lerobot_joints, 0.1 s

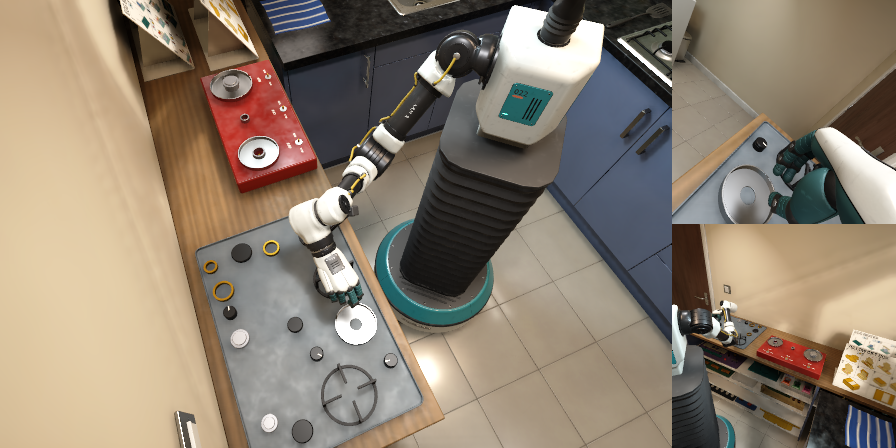R joints 31 24 91 64 -85 -43, 564 -243 1036, 17 22 -96, 57 77 28, 17, tips 15 31 124, 24 63 125, 6 63 125, -10 40 66, -21 39 60. Torso joints 442. Base. Camera 879 -148 1975, -45 -18 -87, -37 93 0
{"j1.pos": 31.0, "j2.pos": 23.9, "j3.pos": 91.4, "j4.pos": 63.9, "j5.pos": -84.9, "j6.pos": -42.6, "grip.pos": 18, "thumb_x.pos": 14.8, "thumb_y.pos": 30.6, "thumb_z.pos": 124.3, "index_x.pos": 23.5, "index_y.pos": 63.0, "index_z.pos": 125.2, "middle_x.pos": 6.3, "middle_y.pos": 62.9, "middle_z.pos": 125.3, "ring_x.pos": -9.7, "ring_y.pos": 40.1, "ring_z.pos": 66.4, "little_x.pos": -21.4, "little_y.pos": 38.9, "little_z.pos": 59.8, "t1.pos": 442.5, "forward.pos": 0.0, "left.pos": 0.0, "turn_left.pos": 0.0}

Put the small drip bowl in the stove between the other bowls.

{"j1.pos": 34.0, "j2.pos": 24.7, "j3.pos": 80.0, "j4.pos": 68.8, "j5.pos": -87.0, "j6.pos": -55.7, "grip.pos": 18, "thumb_x.pos": 14.9, "thumb_y.pos": 30.3, "thumb_z.pos": 124.7, "index_x.pos": 23.5, "index_y.pos": 63.1, "index_z.pos": 125.2, "middle_x.pos": 6.3, "middle_y.pos": 63.1, "middle_z.pos": 125.7, "ring_x.pos": -9.8, "ring_y.pos": 40.3, "ring_z.pos": 65.6, "little_x.pos": -21.1, "little_y.pos": 38.9, "little_z.pos": 60.2, "t1.pos": 442.5, "forward.pos": 0.1, "left.pos": 0.1, "turn_left.pos": 0.0}
